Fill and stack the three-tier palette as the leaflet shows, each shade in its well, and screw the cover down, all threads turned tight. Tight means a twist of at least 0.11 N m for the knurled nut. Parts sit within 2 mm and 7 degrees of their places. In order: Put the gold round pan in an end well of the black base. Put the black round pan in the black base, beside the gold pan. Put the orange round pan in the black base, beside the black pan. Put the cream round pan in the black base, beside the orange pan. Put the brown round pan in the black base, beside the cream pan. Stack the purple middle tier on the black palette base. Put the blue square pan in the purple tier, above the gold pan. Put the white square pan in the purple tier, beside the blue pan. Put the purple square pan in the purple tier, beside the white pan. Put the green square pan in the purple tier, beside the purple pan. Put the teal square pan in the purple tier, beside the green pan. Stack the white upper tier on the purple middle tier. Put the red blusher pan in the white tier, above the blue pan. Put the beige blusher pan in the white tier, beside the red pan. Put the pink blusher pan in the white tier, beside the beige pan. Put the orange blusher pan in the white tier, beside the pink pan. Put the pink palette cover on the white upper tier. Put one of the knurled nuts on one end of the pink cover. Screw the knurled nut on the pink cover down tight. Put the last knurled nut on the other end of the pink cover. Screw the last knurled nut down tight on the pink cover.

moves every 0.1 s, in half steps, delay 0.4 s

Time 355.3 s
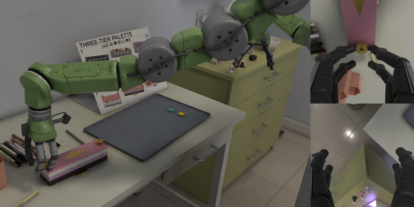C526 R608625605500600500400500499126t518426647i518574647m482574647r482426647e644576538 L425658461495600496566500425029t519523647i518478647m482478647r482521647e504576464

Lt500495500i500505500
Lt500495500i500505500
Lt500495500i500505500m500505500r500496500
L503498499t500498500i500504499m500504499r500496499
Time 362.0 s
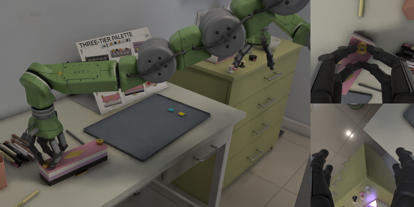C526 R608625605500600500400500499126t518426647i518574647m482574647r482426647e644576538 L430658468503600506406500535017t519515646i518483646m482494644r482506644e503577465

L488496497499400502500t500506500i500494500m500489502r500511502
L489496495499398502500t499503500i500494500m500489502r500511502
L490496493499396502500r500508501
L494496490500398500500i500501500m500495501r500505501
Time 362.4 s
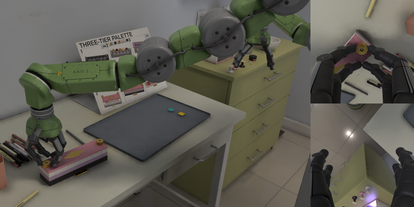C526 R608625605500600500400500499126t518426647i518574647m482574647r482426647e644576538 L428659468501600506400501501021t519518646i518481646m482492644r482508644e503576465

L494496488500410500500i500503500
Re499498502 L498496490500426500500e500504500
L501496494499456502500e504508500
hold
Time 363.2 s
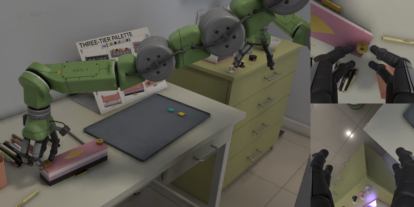C526 R608625605500600500400500499126t518426647i518574647m482574647r482426647e644576538 L424658465494600502468500405029t518522646i518477646m482478646r482522646e503576465

Lt500496500i500504500m500504500r500496500
Lt500496500i500504500
Lt500496500i500504500m500504500r500496500
Lt500496500i500504500m500504500r500496500
Lt500496500i500505500m500504500r500496500
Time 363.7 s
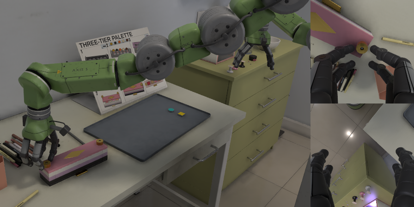C526 R608625605500600500400500499126t518426647i518574647m482574647r482426647e644576538 L424658465494600502469500405027t518521646i518478646m482479646r482521646e503575465

Lt500497499i500506498m500505498r500495498
Lt500490496i500517493m500515494r500486494
Lt500483491i500527487m500523488r500477488
Lt500481491i500528486m500521489r500479489
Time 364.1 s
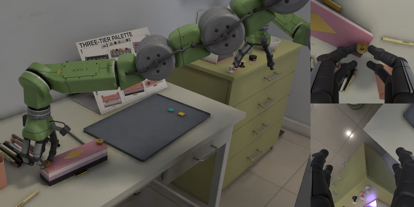C526 R608625605500600500400500499126t518426647i518574647m482574647r482426647e644576538 L424658465494600502469500405019t518517646i518482647m482483646r482517646e503575465

Lt500480491i500529486m500517491r500482491
hold
Lr500483492
hold
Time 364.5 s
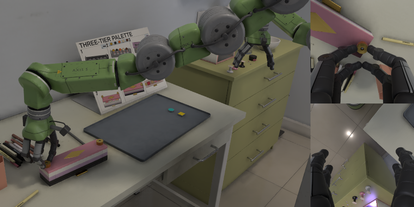C526 R608625605500600500400500499126t518426647i518574647m482574647r482426647e644576538 L424658465494600502469500405015t518515646i518484646m482494642r482505642e503575465

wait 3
L502494501t500482492i500528487m500516492r500485492
hold
hold
L504494502501510503500i500526487m500515492r500486492
L505494504501524503500i500526488m500515493r500487493
L506494505500540500500t500483492i500525488m500514493
L508494506498548499500
L509496504500534500500t500483493i500525489
L506496501500514500500
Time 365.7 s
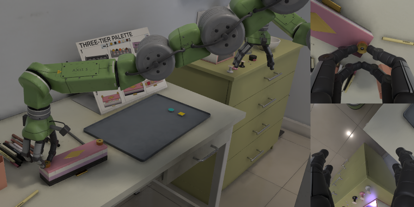C526 R608625605500600500400500499126t518426647i518574647m482574647r482426647e644576538 L424658466493600503465500406015t518515646i518484646m482494642r482505642e504577464

hold
Lt499483493i500524489m500513494r500488494
Lt499488495i500518493m500509496r500491496
Lt500496499i500506498m500503499r500497499
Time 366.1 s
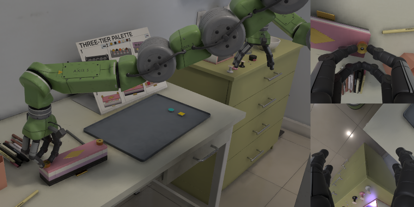C526 R608625605500600500400500499126t518426647i518574647m482574647r482426647e644576538 L425658467494600504442500418016t519515646i518484646m482494643r482505642e504577465

Lt500501500i500499500m500499500r500501500
Lt500501500i500499500
L504496500t500502500i500499500m500499500r500501500
Lt500502500i500498500m500498500r500502500
Lt500505500i500495500m500492501r500508501
Lt499510499i500490499m500484502r500517502
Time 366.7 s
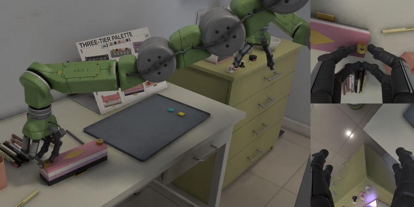C526 R608625605500600500400500499126t518426647i518574647m482574647r482426647e644576538 L425658467495600504442500419020t520517647i518481647m482492643r482506643e503576465

Lt499511500i500490500m500482503r500519503
Li500493500m500486502r500515502
Lm500491501r500509501
hold
L504496500
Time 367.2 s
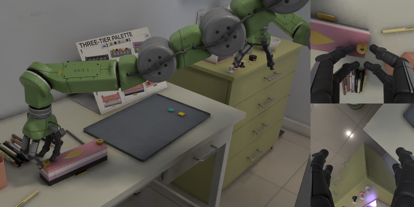C526 R608625605500600500400500499126t518426647i518574647m482574647r482426647e644576538 L425658467495600504442500419030t520523647i518477647m482485644r482514644e503576465

L504482500r500502501
L504462500
L507440499r500501500
L516430499
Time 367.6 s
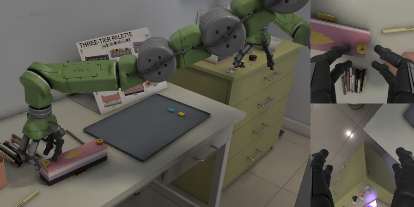C526 R608625605500600500400500499126t518426647i518574647m482574647r482426647e644576538 L425658467495600504442500419044t519530647i518470647m482470646r482529646e504577465

L536430499
L557436501
L567448499e555536501
L563460499e545530499
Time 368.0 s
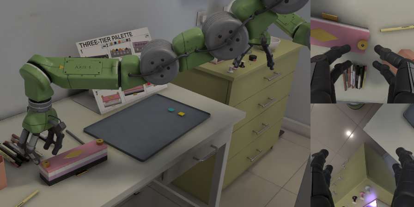C526 R608625605500600500400500499126t518426647i518574647m482574647r482426647e644576538 L425651467494600504442500419044t519530647i518470647m482470646r482531647e506578465

L549472499
L534480498
L521490499
hold
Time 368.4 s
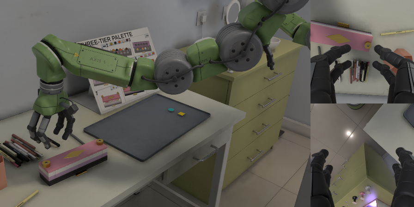C526 R608625605500600500400500499126t518426647i518574647m482574647r482426647e644576538 L437637467493600504442499419044t519531647i518470647m482470646r482530646e518587465

hold
hold
hold
hold
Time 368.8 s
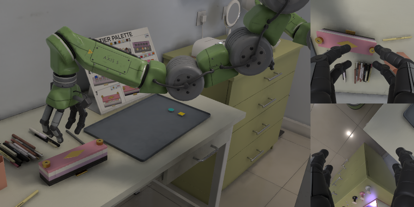C526 R608625605500600500400500499126t518426647i518574647m482574647r482426647e644576538 L443634467494600504442500419044t519531647i518470647m482470646r482530646e522588465

hold
L502500501
hold
hold
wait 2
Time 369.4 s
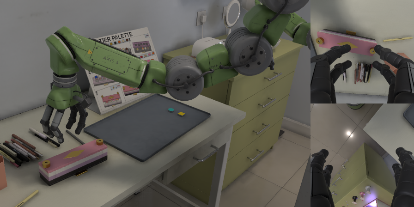C526 R608625605500600500400500499126t518426647i518574647m482574647r482426647e644576538 L443634467495600504442500419044t519530647i518470647m482470646r482530646e521588465

hold
hold
hold
hold
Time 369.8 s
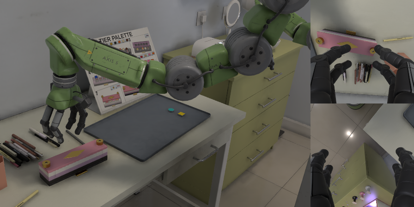C526 R608625605500600500400500499126t518426647i518574647m482574647r482426647e644576538 L442634467495600504442500419044t519531647i518470647m482470646r482530646e521588465

hold
hold
hold
hold
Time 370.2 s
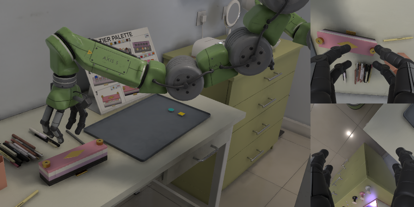C526 R608625605500600500400500499126t518426647i518574647m482574647r482426647e644576538 L442634467495600504442500419044t519531647i518470647m482470646r482530646e521588465

done
